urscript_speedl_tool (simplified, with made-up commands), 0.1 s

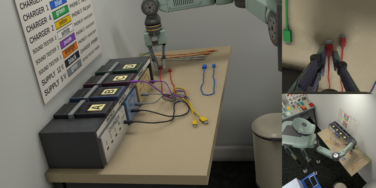R -10 520 1547, 0 100 0, 100 0 -5, 16. Base. Camera 1360, -6 38 92, 99 17 0

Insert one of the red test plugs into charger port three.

speedl(in_tool([-0.060, 0.093, -0.097, 0.01, 0.01, -0.27]), a=5)
rq_move(254)
set_base([0.000, 0.000, 0.00])
